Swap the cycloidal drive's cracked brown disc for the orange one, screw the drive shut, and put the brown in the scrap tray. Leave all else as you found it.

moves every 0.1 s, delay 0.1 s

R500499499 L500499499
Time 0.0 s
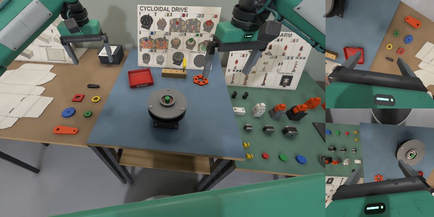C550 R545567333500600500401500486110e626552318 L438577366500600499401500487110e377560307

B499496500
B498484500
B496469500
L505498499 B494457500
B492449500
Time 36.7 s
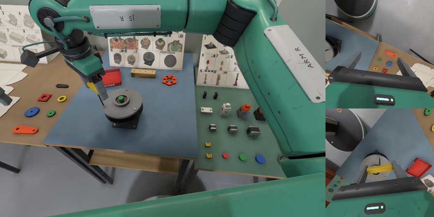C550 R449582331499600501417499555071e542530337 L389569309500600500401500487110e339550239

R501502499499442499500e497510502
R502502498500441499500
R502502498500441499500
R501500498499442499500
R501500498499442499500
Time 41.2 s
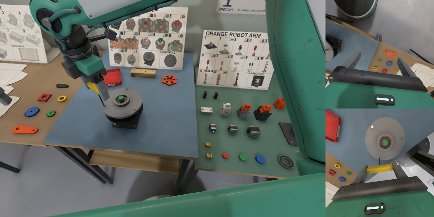C550 R449582331499600500585500448071e540504323 L389569309500600500401500487110e339550239

R501500501500442499500
R501500501501442499500
R501500501501442499500
R501500501501442499500
R501500501501442499500e499515507
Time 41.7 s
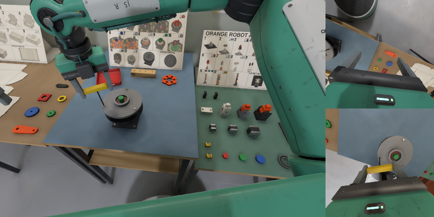C550 R449582331500600499585500553071e541515331 L389569309500600500401500487110e339550239

R501500500501442500500
R501500500501442500500
R501500500501442499500
R501500500500442499500
R501500500500442499500
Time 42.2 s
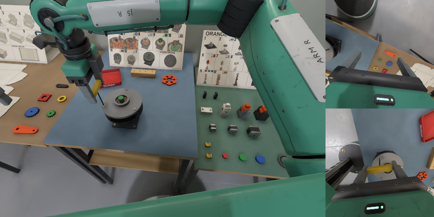C550 R449582331500600499478501598071e542526335 L389569309500600500401500487110e339550239

R502500499501442500500
R502500499501442500500
R501500499501443499500e497510502
R501500499500442499500
R501500499500442499500
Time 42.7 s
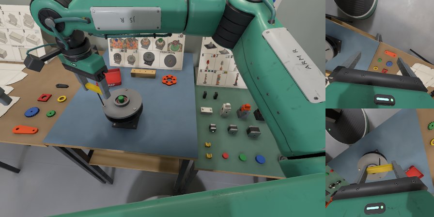C550 R449582331500600500403500524071e541532337 L389569309500600500401500487110e339550239

R501500499500442499500
R501500499500442499500
R501500499500442499500
R502500499500442500500
R502501499500446500500e498505501
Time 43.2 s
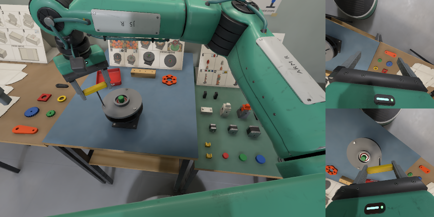C550 R449582331500600500435500424071e541539339 L389569309500600500401500487110e339550239

R501501499501466500500
hold
hold
hold
R501497499500504500500
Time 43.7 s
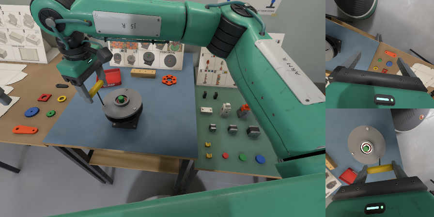C550 R449582331500600500472500404071e541539339 L389569309500600500401500487110e339550239

R501493499500511500500
R501493499500531500500
R501496499501549500500
R501499499501557501500
R501499499500558502500
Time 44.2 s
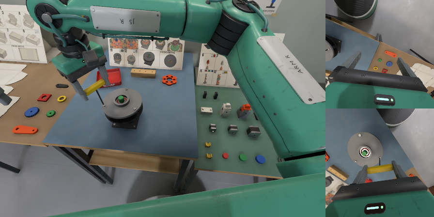C550 R449580331501600500433501426071e541536338 L389569309500600500401500487110e339550239

R501499499500558502500
R501499500500559501500
R501499500500558501500
R501498499500559501500e499487496
R501498499500559501500
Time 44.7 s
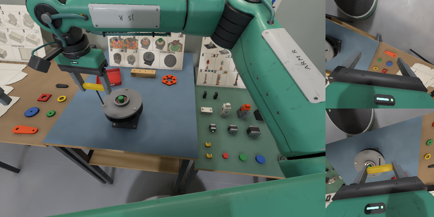C550 R449580331500600500404500528071e541531337 L389569309500600500401500487110e339550239

R501499500500558501500
R501499500500558501500e500487495
R502499500500558502500
R502498499500558501500
R502499499500558501500
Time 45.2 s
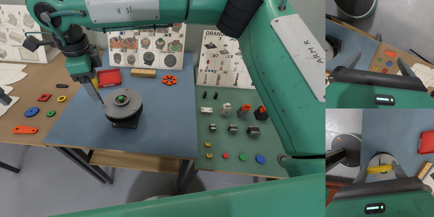C550 R449580332500600500483500599071e542523334 L389569309500600500401500487110e339550239

R501499499500559501500e498483492
R501498500500559501500
R501498499501559501500
R502499498501558501500
R502499498500558501500
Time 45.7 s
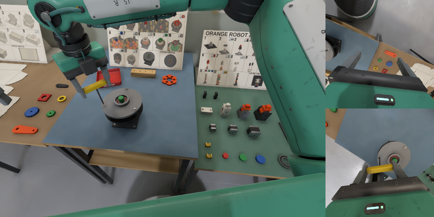C550 R449580331500600500587500549071e541512329 L389569309500600500401500487110e339550239

R502499499500558501500
R501498499500558501500e493480486
R501498498500558501500
R501499498500559501500
R501500498500555501500
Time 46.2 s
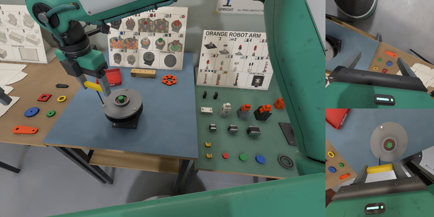C550 R449580331500600500588500452071e539503323 L389569309500600500401500487110e339550239

R501502499500533501500
R502505499
R502504499500496500500
R502501500500487500500
R502500500500469499500
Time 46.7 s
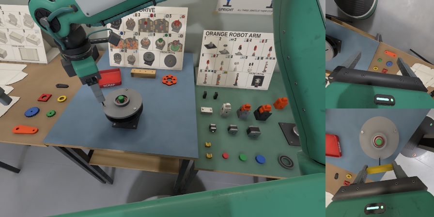C550 R449582330499600500555500417071e538499319 L389569309500600500401500487110e339550239

R502500500500452499500
R502499501500445499500
R502500501500444499500
R501500501501444499500
R501500501501444499500e500517510
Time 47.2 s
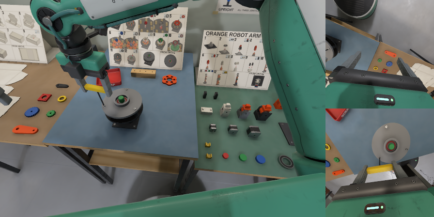C550 R449582331500600499599500487071e541508326 L389569309500600500401500487110e339550239

R501500501501444499500
R501500501501444499500
R502500501501444499500
R502500501501445500500
R502500500501444500500
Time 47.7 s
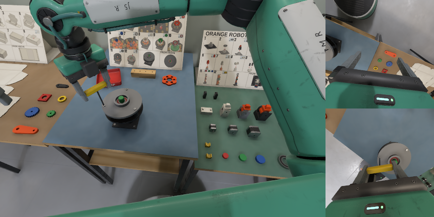C550 R449582331500600499559501581071e542518332 L389569309500600500401500487110e339550239

R501500500501444499500
R501500500501444499500
R501500500501444499500e497513504
R501500500501444499500
R501500500501444499500
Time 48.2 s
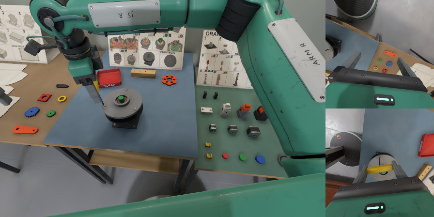C550 R449582331500600499457501590071e542526335 L389569309500600500401500487110e339550239

R501500500501444499500
R501500500500444499500
R502500500500444500500
R502500499501447500500
R501501499501467500500e497502500
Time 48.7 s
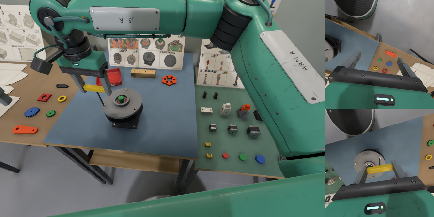C550 R449582331500600499400500506071e541533338 L389569309500600500401500487110e339550239

hold
hold
hold
R501497499501504500500
R502493499501511500500
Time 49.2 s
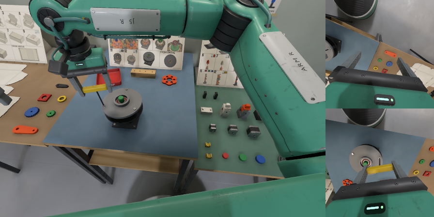C550 R449582331500600500403500477071e541534338 L389569309500600500401500487110e339550239

R501493500500530500500
R501496499500548501500
R501499499501555501500
R501499500500556501500
R501499499500556501500
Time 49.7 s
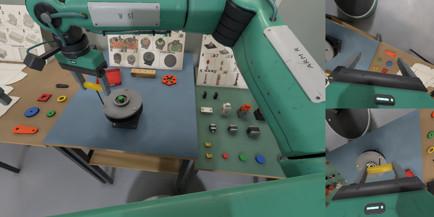C550 R449580331501600500409500541071e541529336 L389569309500600500401500487110e339550239

R501499500500556501500
R501499499500556501500e499485494
R502498500500556501500
R502498499501556501500
R502499499501556501500
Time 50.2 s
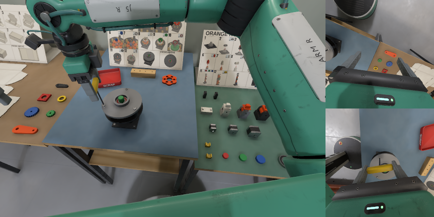C550 R449580332500600499492501600071e542522333 L389569309500600500401500487110e339550239

R501499500500556501500
R501499500500557501500
R502498499500556501500e497481490
R502498498500556501500
R501498498500556501500
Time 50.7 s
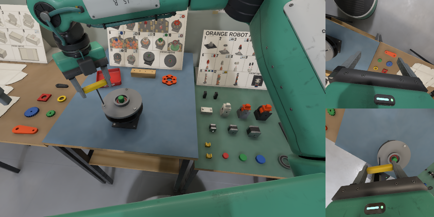C550 R449580331500600500584500554071e541513329 L389569309500600500401500487110e339550239

R501499498500557501500
R502499499500556501500
R502499499500556501500
R501499498500556501500
R501500498500552501500
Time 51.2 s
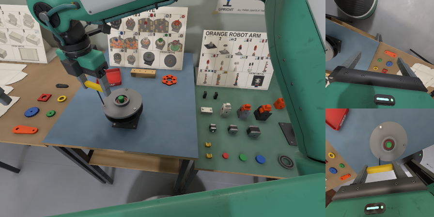C550 R449580331500600500581500441071e539501321 L389569309500600500401500487110e339550239

R501502499500532500500
R501504499
R501503499500496500500
R502501499500486500500
R502500500500468500500
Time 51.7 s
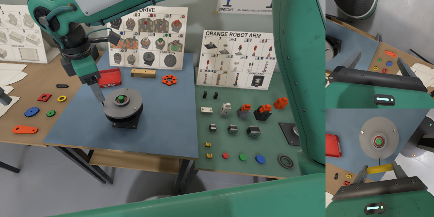C550 R449582331500600500558500418071e538499320 L389569309500600500401500487110e339550239

R502500500500451499500
R502500501501444499500e503519514
R502500501501442499500
R501500501501442499500
R501500501500442499500
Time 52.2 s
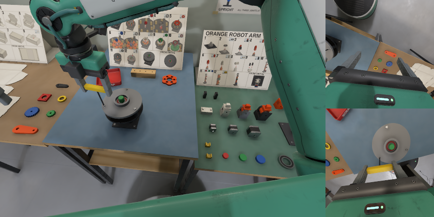C550 R449582331499600500599500489071e541507326 L389569309500600500401500487110e339550239

R501500501500441499500
R501501501501442499500
R501501500501442499500
R501501500501441500500e499516507
R502501500501441500500
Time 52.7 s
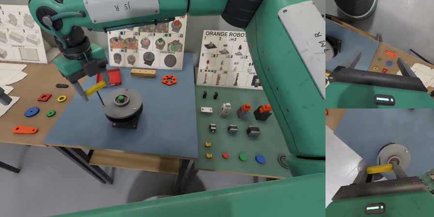C550 R449582331500600499554500584071e541518332 L389569309500600500401500487110e339550239

R501501500501442499500
R501501500500442499500
R501501500500442499500
R501501499501442499500
R501501499501442499500
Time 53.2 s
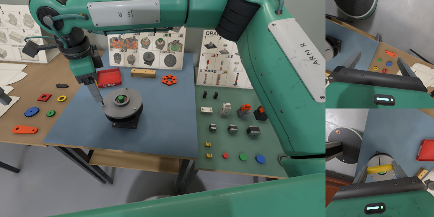C550 R449582331500600499448501585071e542527335 L389569309500600500401500487110e339550239

R501501499500442499500
R502501499500442499500e498511503
R502501499500442499500
R501501499500441499500
R501501499500442499500
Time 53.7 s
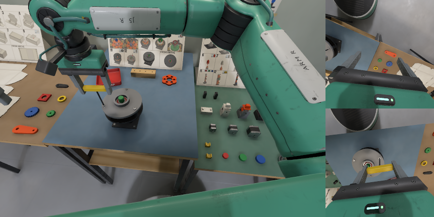C550 R449582331500600500400500491071e541533337 L389569309500600500401500487110e339550239

R502501499500442499500
R502501499500442499500
R501501499500446499500
R501501499500466500500
R501501499500488500500
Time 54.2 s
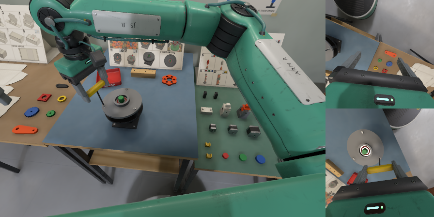C550 R449582331500600500462500408071e541539339 L389569309500600500401500487110e339550239

hold
hold
R501496499
R501492499500502500500
R501491499500509500500
